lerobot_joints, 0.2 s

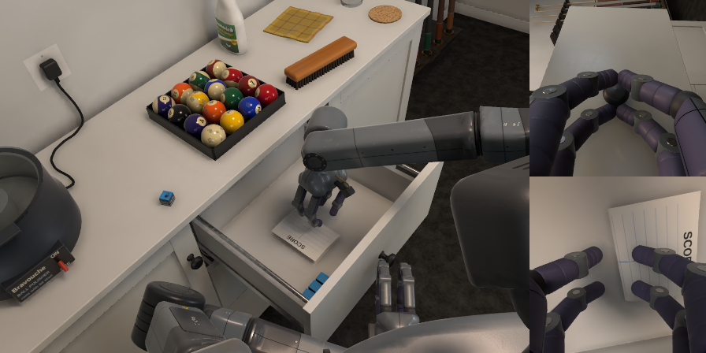R joints 90 11 -109 82 96 -69 -57, 632 90 48, -5 6 -100, -60 80 8, 31, tips 22 -25 176, 22 25 176, -22 25 176, -22 -25 176. L joints 48 31 -116 127 123 100 -81, 431 -40 82, 98 -18 0, 0 0 -100, 0, tips 22 8 175, 22 -9 176, -22 -10 176, -22 8 176. Torso joints 431. Camera -29 173 952, 66 4 -75, -5 -99 -10
{"right_j1.pos": 89.8, "right_j2.pos": 11.1, "right_j3.pos": -109.0, "right_j4.pos": 82.5, "right_j5.pos": 96.4, "right_j6.pos": -68.8, "right_j7.pos": -57.0, "right_grip.pos": 20, "right_thumb_x.pos": 22.2, "right_thumb_y.pos": -25.1, "right_thumb_z.pos": 175.8, "right_index_x.pos": 22.1, "right_index_y.pos": 25.0, "right_index_z.pos": 176.0, "right_middle_x.pos": -22.1, "right_middle_y.pos": 25.1, "right_middle_z.pos": 176.0, "right_ring_x.pos": -22.1, "right_ring_y.pos": -25.5, "right_ring_z.pos": 175.9, "left_j1.pos": 48.2, "left_j2.pos": 31.2, "left_j3.pos": -115.9, "left_j4.pos": 127.4, "left_j5.pos": 123.3, "left_j6.pos": 99.6, "left_j7.pos": -80.7, "left_grip.pos": 0, "left_thumb_x.pos": 22.1, "left_thumb_y.pos": 7.6, "left_thumb_z.pos": 175.5, "left_index_x.pos": 22.1, "left_index_y.pos": -8.6, "left_index_z.pos": 175.9, "left_middle_x.pos": -22.1, "left_middle_y.pos": -10.1, "left_middle_z.pos": 176.5, "left_ring_x.pos": -22.1, "left_ring_y.pos": 7.5, "left_ring_z.pos": 176.2, "t1.pos": 431.1}

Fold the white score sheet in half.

{"right_j1.pos": 93.1, "right_j2.pos": 9.8, "right_j3.pos": -110.7, "right_j4.pos": 85.0, "right_j5.pos": 96.1, "right_j6.pos": -69.6, "right_j7.pos": -37.3, "right_grip.pos": 24, "right_thumb_x.pos": 22.2, "right_thumb_y.pos": -28.2, "right_thumb_z.pos": 175.8, "right_index_x.pos": 22.1, "right_index_y.pos": 28.1, "right_index_z.pos": 176.0, "right_middle_x.pos": -22.1, "right_middle_y.pos": 28.2, "right_middle_z.pos": 176.0, "right_ring_x.pos": -22.1, "right_ring_y.pos": -28.6, "right_ring_z.pos": 175.9, "left_j1.pos": 48.8, "left_j2.pos": 30.8, "left_j3.pos": -115.7, "left_j4.pos": 127.1, "left_j5.pos": 123.8, "left_j6.pos": 97.8, "left_j7.pos": -80.7, "left_grip.pos": 0, "left_thumb_x.pos": 22.1, "left_thumb_y.pos": 4.7, "left_thumb_z.pos": 174.4, "left_index_x.pos": 22.1, "left_index_y.pos": -5.3, "left_index_z.pos": 174.7, "left_middle_x.pos": -22.1, "left_middle_y.pos": -2.9, "left_middle_z.pos": 173.7, "left_ring_x.pos": -22.1, "left_ring_y.pos": 1.4, "left_ring_z.pos": 174.1, "t1.pos": 431.5}
